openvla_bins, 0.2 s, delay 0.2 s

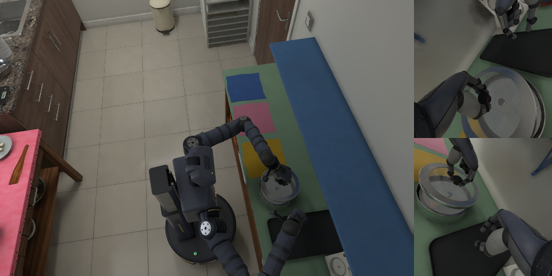R 428 408 1410, 6 50 86, 66 -67 34, 13, tips 15 27 125, 15 66 126, 7 43 74, -10 40 66, -22 39 59. L 405 239 1531, 6 50 86, -93 -29 23, 17, tips 15 -27 124, 24 -60 126, 7 -58 125, -10 -42 56, -22 -42 51. Base. Camera 2378, -6 -50 -86

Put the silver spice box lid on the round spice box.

128 128 128 128 128 128 34 128 128 128 128 128 128 128 128 128 128 128 128 128 128 128 127 132 132 128 128 128 4 128 128 128 128 128 128 128 128 128 128 128 128 128 128 128 128 128 128
